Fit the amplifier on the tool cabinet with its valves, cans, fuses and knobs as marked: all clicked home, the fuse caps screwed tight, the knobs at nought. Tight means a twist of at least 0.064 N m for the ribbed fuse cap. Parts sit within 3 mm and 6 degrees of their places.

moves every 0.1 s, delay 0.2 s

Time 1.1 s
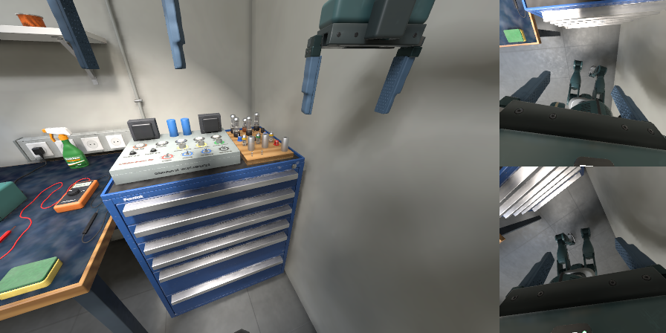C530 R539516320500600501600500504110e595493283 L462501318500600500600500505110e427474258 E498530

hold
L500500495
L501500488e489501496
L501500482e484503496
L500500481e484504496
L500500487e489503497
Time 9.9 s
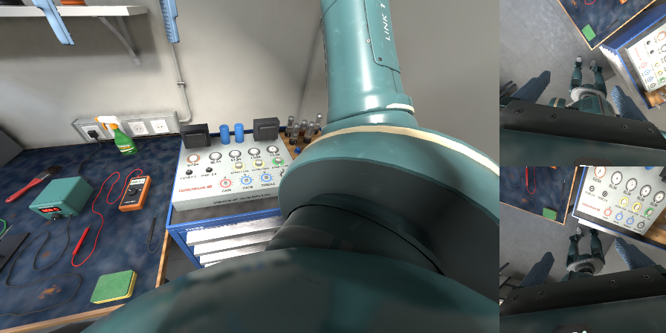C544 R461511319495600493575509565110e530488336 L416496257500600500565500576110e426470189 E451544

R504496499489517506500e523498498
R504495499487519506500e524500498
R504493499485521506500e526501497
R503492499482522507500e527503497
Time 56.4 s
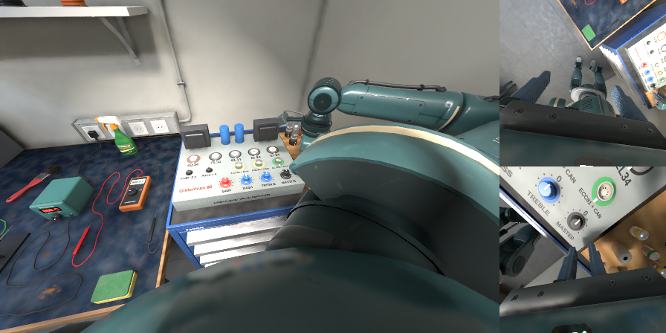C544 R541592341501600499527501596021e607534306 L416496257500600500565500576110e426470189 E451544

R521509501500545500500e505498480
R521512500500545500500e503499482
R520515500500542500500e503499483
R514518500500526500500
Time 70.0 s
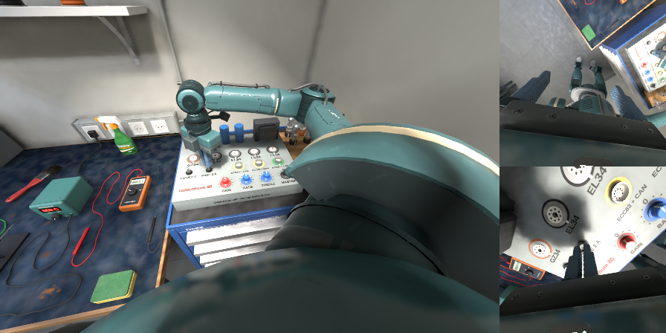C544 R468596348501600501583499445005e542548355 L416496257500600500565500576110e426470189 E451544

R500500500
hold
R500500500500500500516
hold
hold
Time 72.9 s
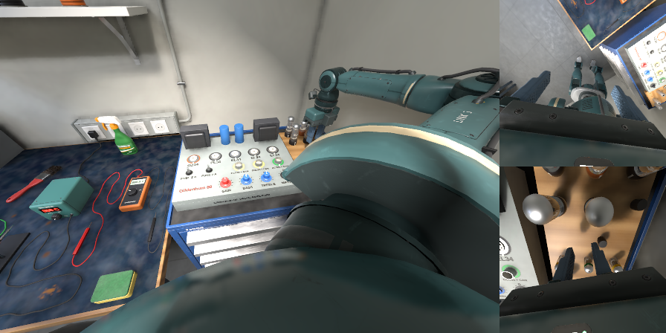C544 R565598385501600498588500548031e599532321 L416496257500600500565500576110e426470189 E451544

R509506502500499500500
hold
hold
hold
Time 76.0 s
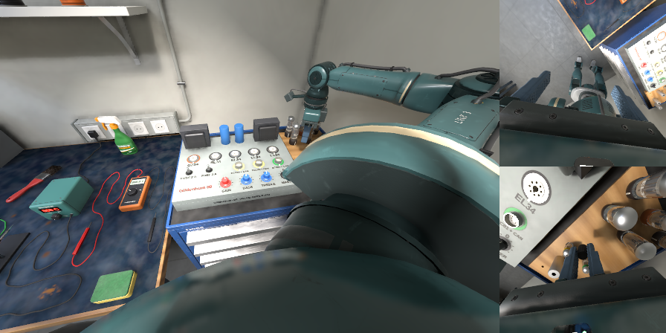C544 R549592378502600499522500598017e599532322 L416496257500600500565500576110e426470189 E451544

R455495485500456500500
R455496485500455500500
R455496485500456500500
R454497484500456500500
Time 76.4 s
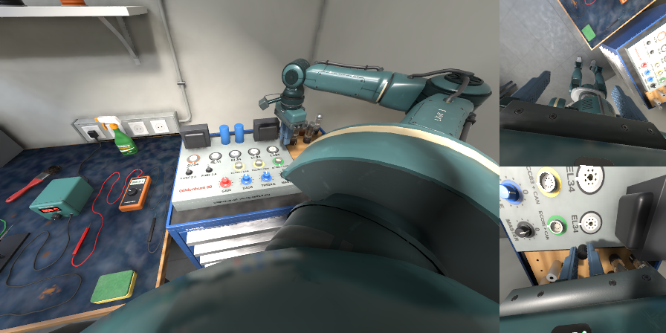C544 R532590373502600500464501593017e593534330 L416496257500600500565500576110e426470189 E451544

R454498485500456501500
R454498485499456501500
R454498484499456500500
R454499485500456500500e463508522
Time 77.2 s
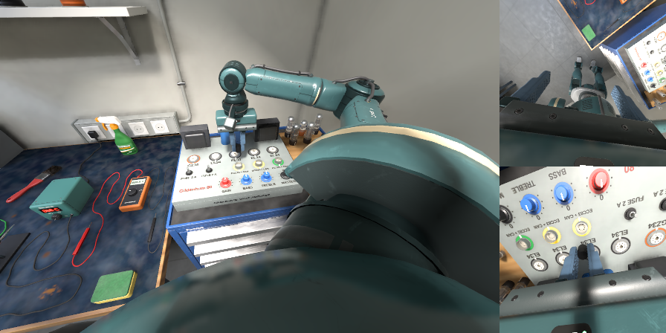C544 R490588358503600500403503476017e565543350 L416496257500600500565500576110e426470189 E451544

R455500485500456500500
R454501484500456501500
R456502485500456501500e457500503
R459502487500460500500
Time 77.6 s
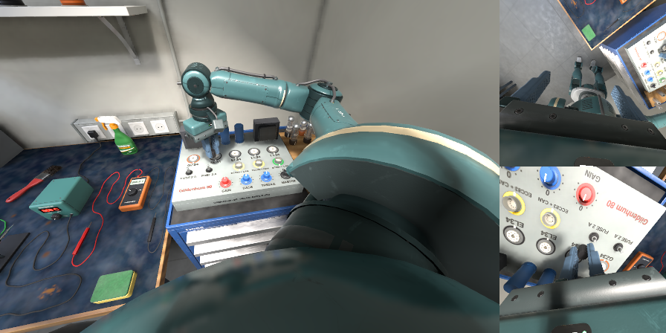C544 R470588351502600501439502421017e545546355 L416496257500600500565500576110e426470189 E451544

R467502489500473500500
R477503492500487501500
R489502496
hold
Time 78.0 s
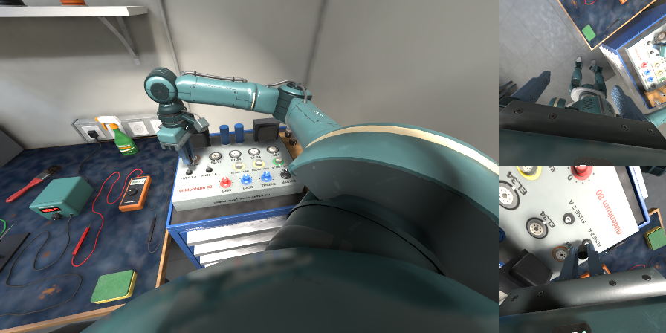C544 R455589346503600501482501402017e527547355 L416496257500600500565500576110e426470189 E451544

hold
hold
R500507500
R500514500
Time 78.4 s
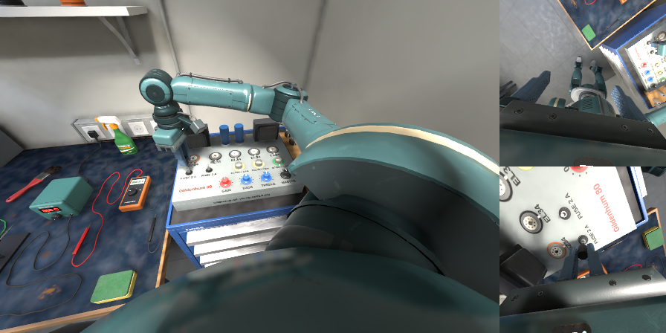C544 R452589345501600501485501401017e525547355 L416496257500600500565500576110e426470189 E451544

R500516500
R500514500
R500511500
R500508500
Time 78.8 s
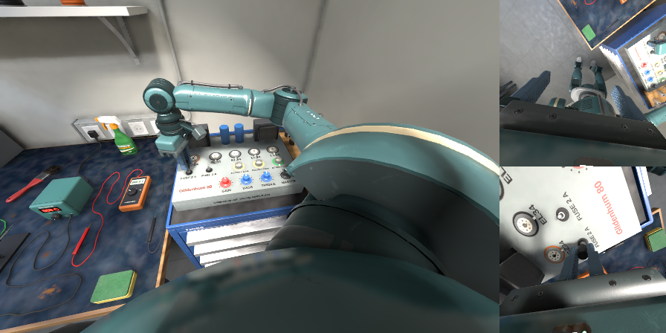C544 R452595345501600501485501401017e525549355 L416496257500600500565500576110e426470189 E451544

hold
R500501500
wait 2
R500501500500522500500
R500501500500545500500
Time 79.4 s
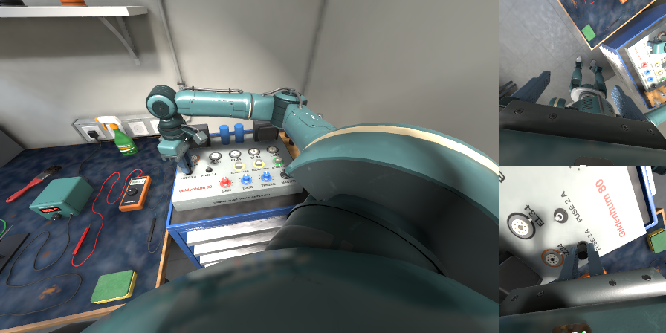C544 R452597345501600501485501401017e525551355 L416496257500600500565500576110e426470189 E451544

R500501500500554500500
R500501500500554500500e500501500
R500501500500553500500
R500501501500554500500
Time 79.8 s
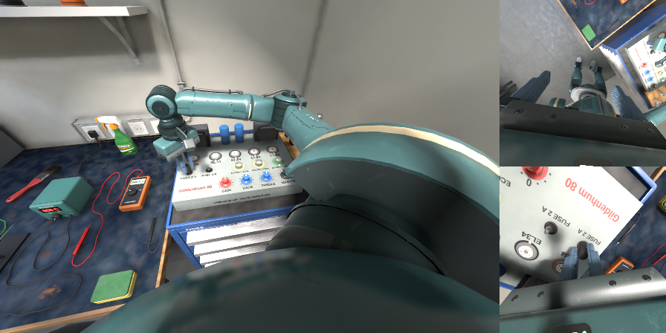C544 R452597345501600501445502416017e525552354 L416496257500600500565500576110e426470189 E451544

R500501501500554500500
R500502501500554500500
R500502501500554500500
R500502501500554500500e501500500
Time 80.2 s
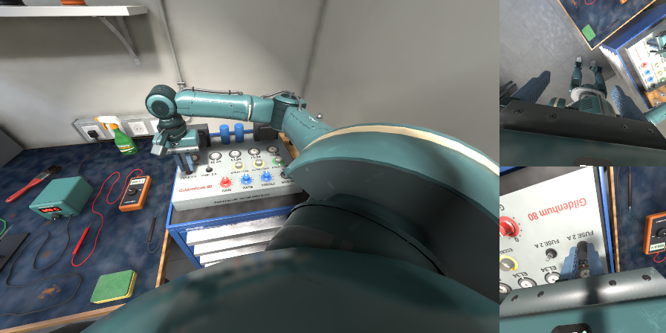C544 R452597345501600501402502482017e525553354 L416496257500600500565500576110e426470189 E451544

R501502501500554500500
R501502501500554500500
R501502501500554499500
R501502500500554500500
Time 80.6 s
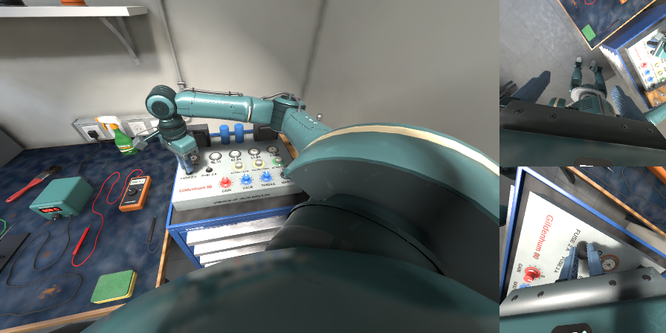C544 R452597345501600501426500567017e525554354 L416496257500600500565500576110e426470189 E451544

R501502500500554500500
R501502500500554500500
R501502500500554500500
R501501500500553500500
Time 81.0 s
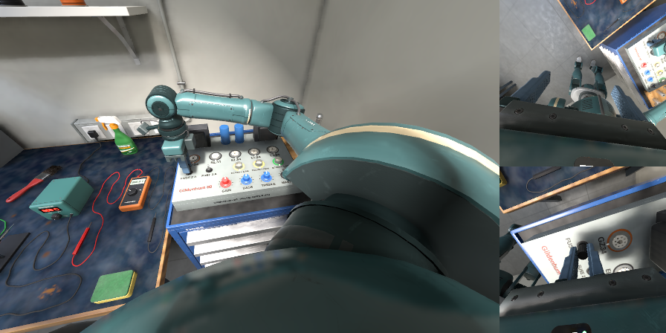C544 R451597345501600501488499599017e525556354 L416496257500600500565500576110e426470189 E451544

R501501499500554500500e499503499
R501501499500554500500
R501501499499554500500
R501501499499553500500e500501500
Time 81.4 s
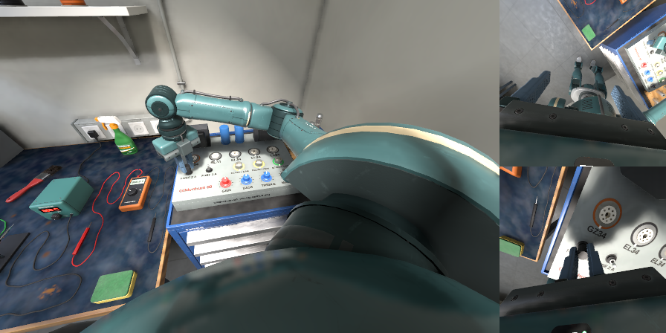C544 R452597345501600501571498570017e524558353 L416496257500600500565500576110e426470189 E451544

R501501499500554500500e501494502
R501501499500554500500
R500501499500554500500
R500501499500554500500e499503499
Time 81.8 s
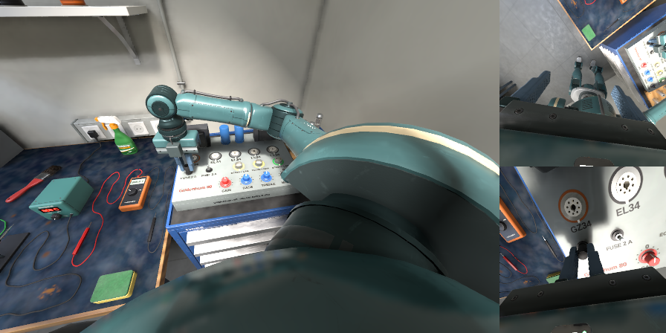C544 R452597345501600501600499496017e524557353 L416496257500600500565500576110e426470189 E451544

R500501499500554500500
R500501499500549500500
R500501499500531500500
hold
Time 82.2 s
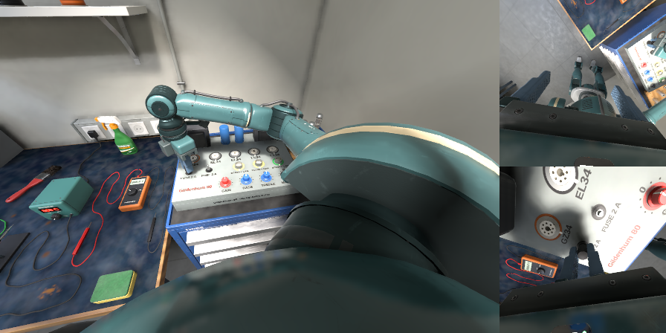C544 R452597345501600501566500425017e524559353 L416496257500600500565500576110e426470189 E451544

hold
hold
R500501499500500500510
R500500499
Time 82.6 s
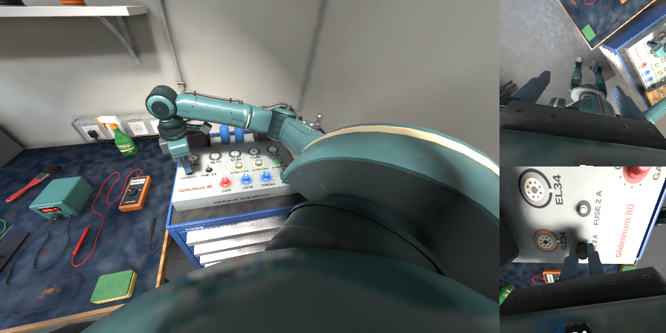C544 R452597345501600501543500410017e524560352 L416496257500600500565500576110e426470189 E451544

hold
R499499501500495500500
R499500501500476500500
R500500500500457500500
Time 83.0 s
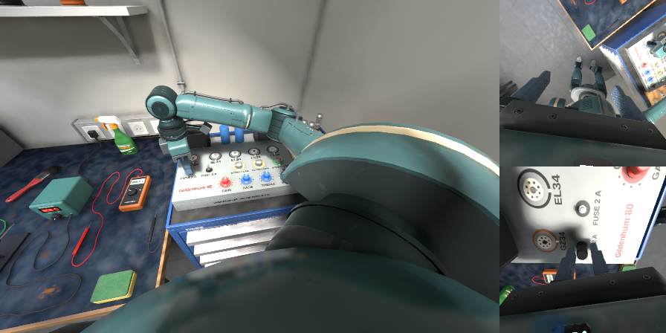C544 R452597345501600501543500410027e524560352 L416496257500600500565500576110e426470189 E451544

R500500500500447500500e502493502
R500500500500445500500
R500500500500446500500
R500500500500445500500
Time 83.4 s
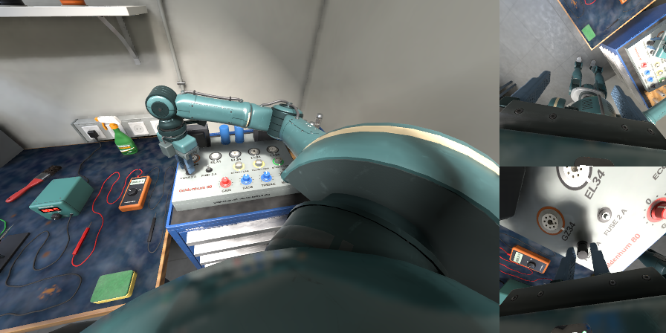C544 R452597345501600501589499454027e524558353 L416496257500600500565500576110e426470189 E451544

R500500500500446500500
R500500500500446500500e502492502
R500500500500445499500
R500500500500445499500
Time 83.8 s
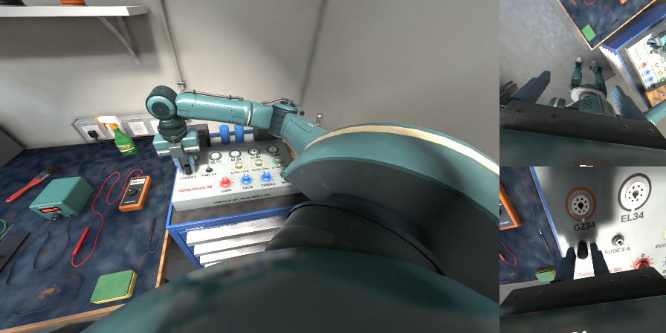C544 R452598345501600501594499533027e525557353 L416496257500600500565500576110e426470189 E451544

R500500500500445500500
R500500500500445500500
R500500500500445500500
R500500500500445500500
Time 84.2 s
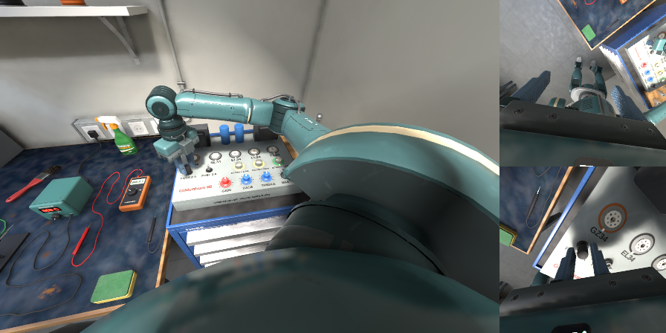C544 R452598345501600501549498587027e525554354 L416496257500600500565500576110e426470189 E451544

R500500500500446500500e501495501
R500500500500446500500
R500500500500446500500
R500500500500445499500
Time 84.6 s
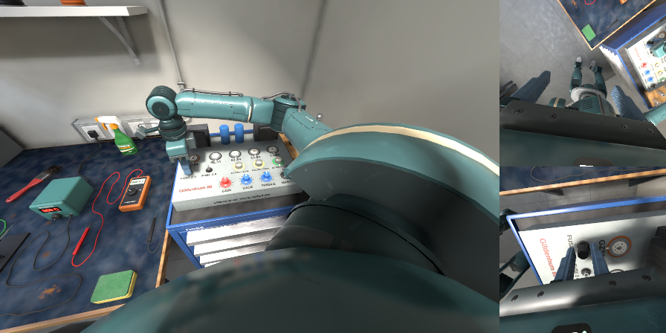C544 R452598345501600501459500591027e525553354 L416496257500600500565500576110e426470189 E451544

R500500500500445499500
R500500500500445500500e500494501
R500500500500446500500
R500499500500445500500
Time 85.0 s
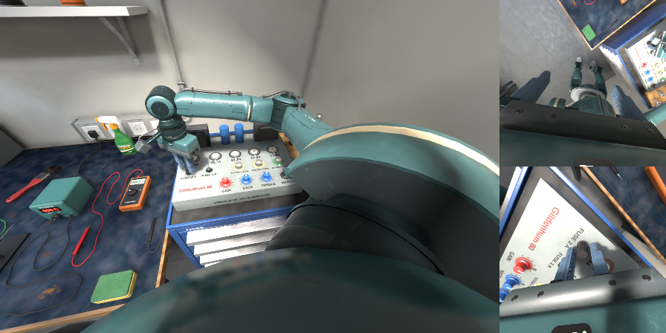C544 R452598345502600501409501542027e525552354 L416496257500600500565500576110e426470189 E451544

R500500500500445500500
R500500500500445500500
R500500500500446500500
R500500500499446500500e502494501
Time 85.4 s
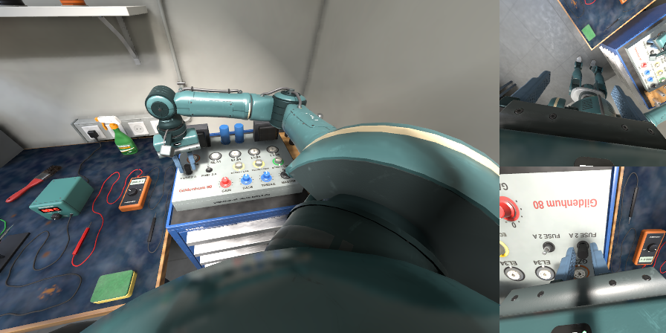C544 R452597345502600501412502452027e525551354 L416496257500600500565500576110e426470189 E451544

R500500500499445500500
R500500500500449500500
R500500500500468500500
hold
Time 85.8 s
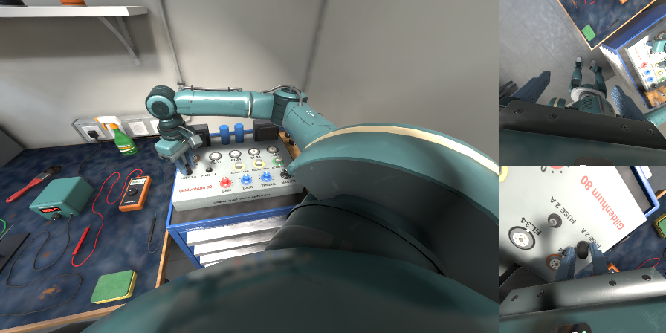C544 R452598345502600501475501403027e525549355 L416496257500600500565500576110e426470189 E451544

hold
R500500500500500500486
hold
hold
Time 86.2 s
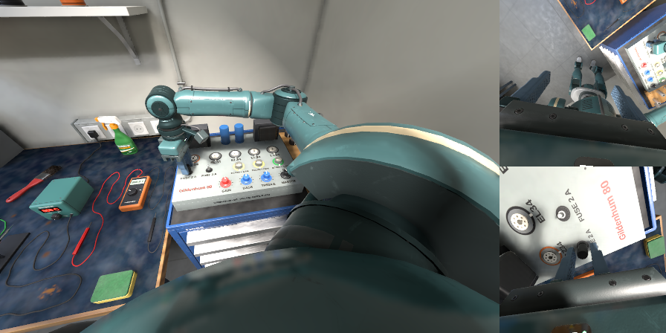C544 R452597345502600501493501400027e525549355 L416496257500600500565500576110e426470189 E451544

hold
R500501500500504500500
R500501500500523500496
R500501500500544500500
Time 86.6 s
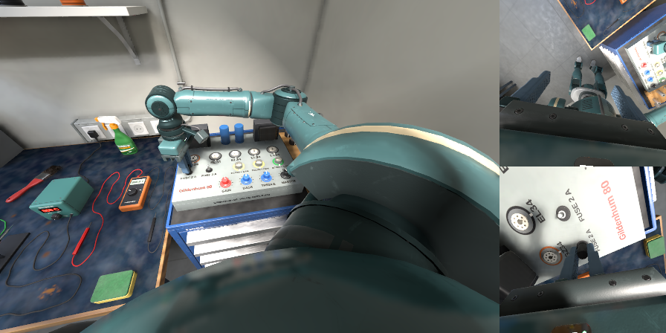C544 R452597345502600501493501400017e525549355 L416496257500600500565500576110e426470189 E451544

R500501500500553500500
R500501500501554500500
R500501500501555500500e500500500
R500501500500555500500
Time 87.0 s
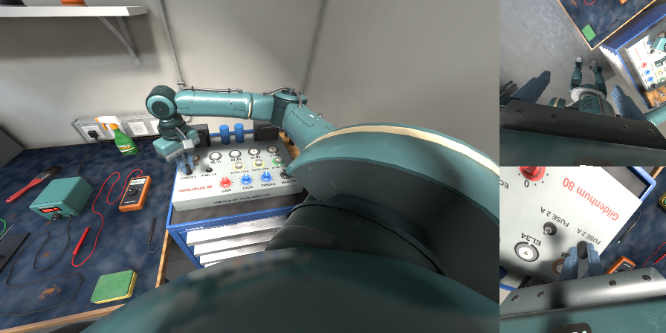C544 R452597345502600501435502424017e525550355 L416496257500600500565500576110e426470189 E451544

R500501500500555500500
R500501500500555500500
R500502500500555500500
R500502500500555500500
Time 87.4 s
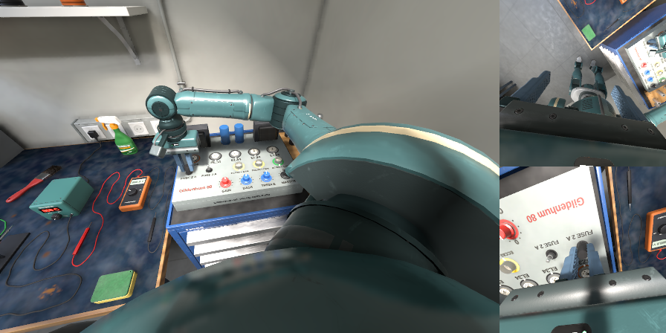C544 R452598345501600501401502486017e525551354 L416496257500600500565500576110e426470189 E451544

R500502500500556500500e500501500
R500502500500555500500
R500502500500555500500
R500502500500554500500
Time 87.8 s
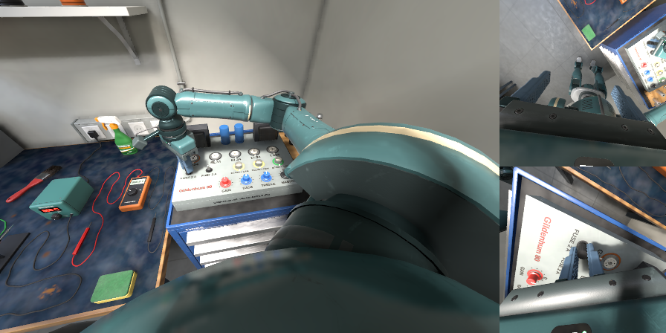C544 R452597345501600501431500572017e525552354 L416496257500600500565500576110e426470189 E451544

R500502500500555500500
R500502500500555500500
R500502500500555500500e502501500
R500502500500555500500
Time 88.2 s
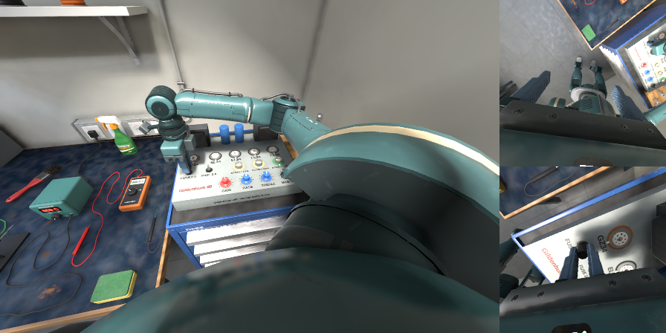C544 R452597345501600501495499600017e525554354 L416496257500600500565500576110e426470189 E451544

R500502500500555500500
R500502500500555500500
R500502500500555500500
R500502500500555500500
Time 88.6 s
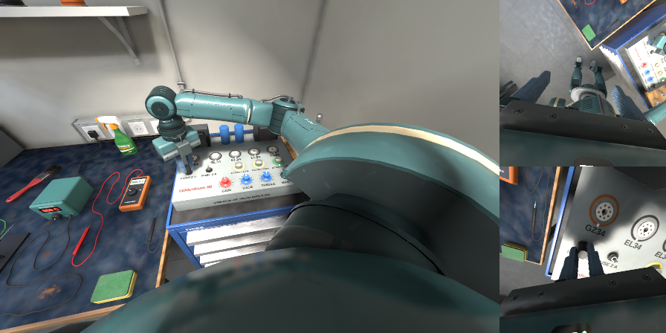C544 R452598345502600501577498563017e525555354 L416496257500600500565500576110e426470189 E451544

R501502500500555500500
R501502500500555500500e500504499
R500502500500555500500
R500502500500555500500
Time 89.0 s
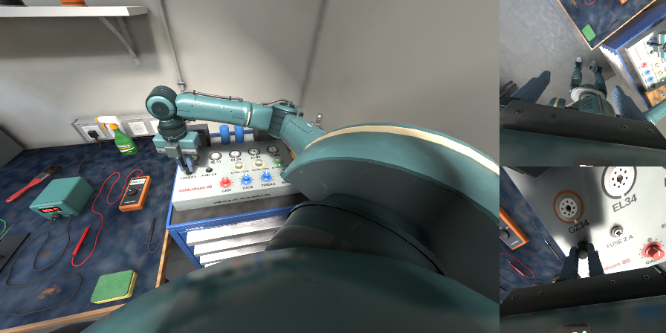C544 R452598345501600501600499496017e524558353 L416496257500600500565500576110e426470189 E451544

R500502500500555500500
R501501500500551500500e500503499
R501501500500532500500
hold
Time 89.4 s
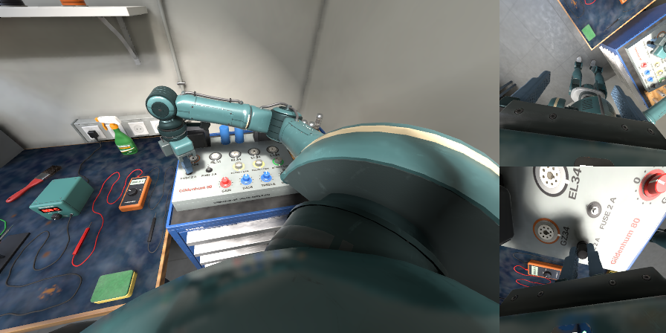C544 R452598345501600501557500418017e524560353 L416496257500600500565500576110e426470189 E451544

hold
hold
R500501500500500500510
hold
hold
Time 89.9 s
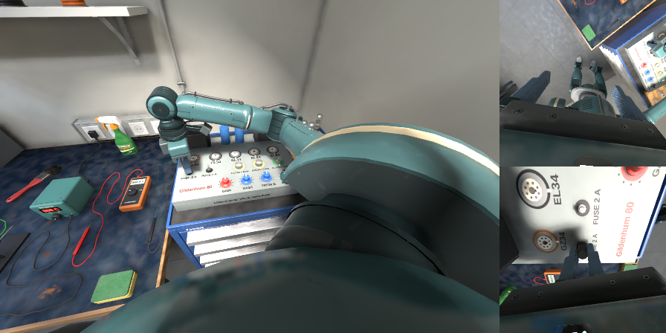C544 R452598345501600501540500409017e524560352 L416496257500600500565500576110e426470189 E451544

R500499500500495500500
R500499500500476500500
R500500500500456500500
R500500500500447500500
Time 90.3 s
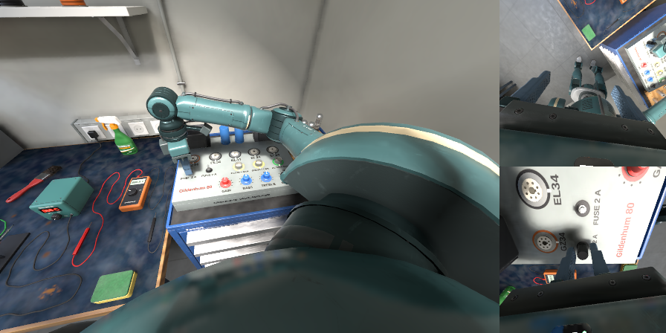C544 R452598345501600501541500409027e524560352 L416496257500600500565500576110e426470189 E451544

R500500500500446500500e501493502
R500500500500445500500
R500500500500445500500
R500500500500445500500
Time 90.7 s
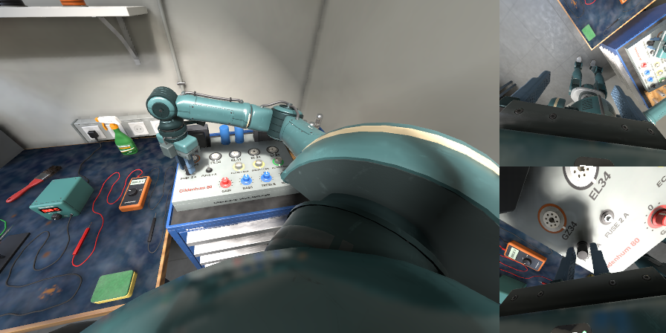C544 R452598345501600501592499461027e524558353 L416496257500600500565500576110e426470189 E451544

R500500500500446500500
R500500500500446500500e501492502
R500500500500445500500
R500500500500445500500
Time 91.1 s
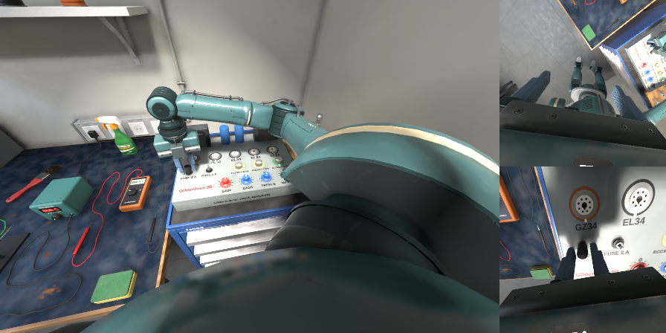C544 R452598345501600501591498541027e525557353 L416496257500600500565500576110e426470189 E451544

R500500500500445500500
R500500500500445500500
R500500500500445500500
R500500500500446500500
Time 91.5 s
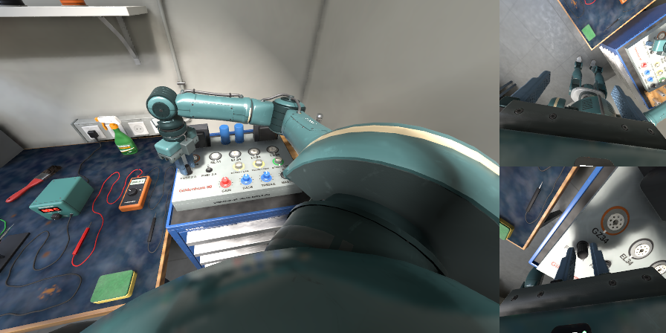C544 R452598345501600501541499591027e525554354 L416496257500600500565500576110e426470189 E451544

R500500500500445500500e500494501
R500500500500445500500
R500499500500445500500
R500500500500445500500
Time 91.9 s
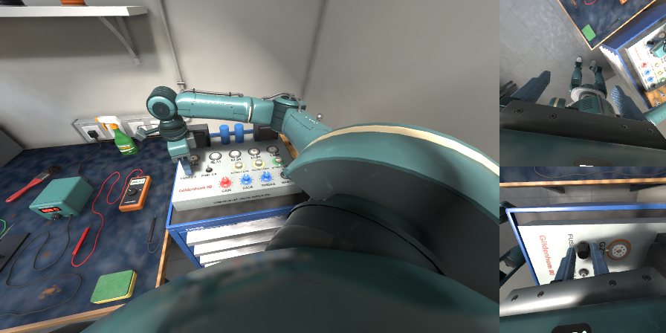C544 R452598345501600501451500587027e525553354 L416496257500600500565500576110e426470189 E451544

R500500500500445500500
R500500500500446500500e500494501
R500500500500445500500
R500500501500445500500
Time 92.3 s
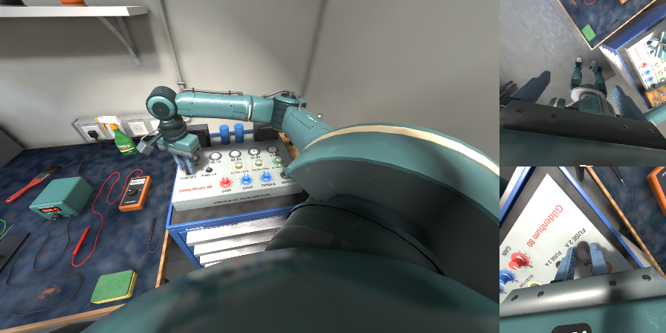C544 R452598345502600501403502523027e525552354 L416496257500600500565500576110e426470189 E451544

R500500500500445500500
R500500500500445501500
R500500500500445501500
R500500500500446500500e501494501
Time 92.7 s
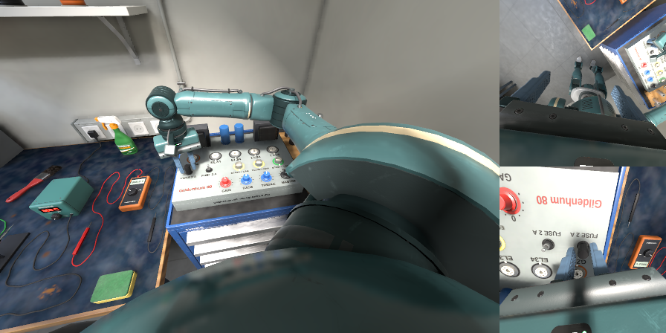C544 R452598345502600501412502453027e525550355 L416496257500600500565500576110e426470189 E451544

R500500500500449500500
R500499500500468500500
R500500500500488500500
hold
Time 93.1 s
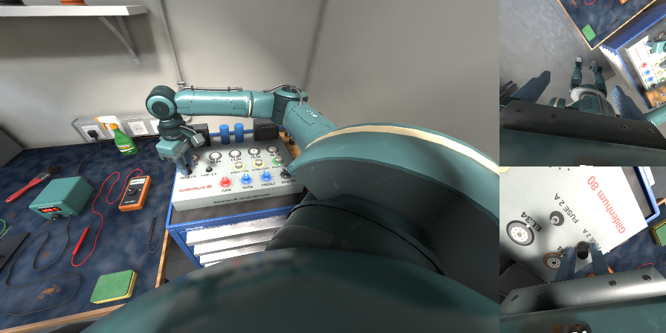C544 R452598345502600501483501401027e526548355 L416496257500600500565500576110e426470189 E451544

R499500500500501500486
hold
R500500500
hold
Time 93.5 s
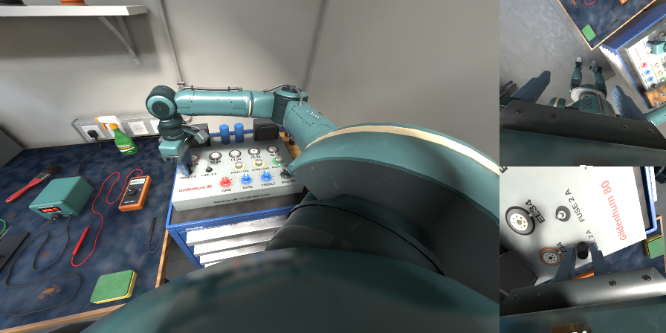C544 R452598345502600501493501400023e525548355 L416496257500600500565500576110e426470189 E451544

R500500500500504500500
R500500500500523500500
R500500500500543500500
R500500500500552500500
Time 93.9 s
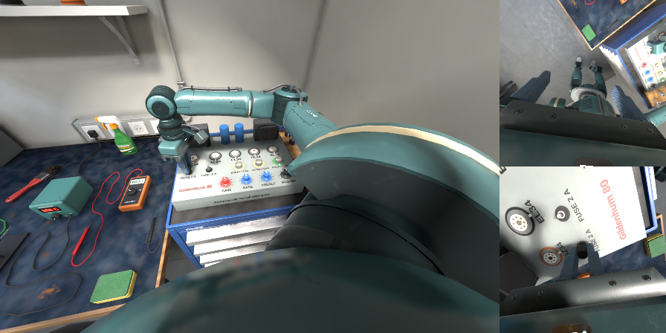C544 R452598345502600501490501400017e525549355 L416496257500600500565500576110e426470189 E451544

R500501500500555500500
R500501500500555500500
R500501500500555500500e500499500
R500501500500555500500
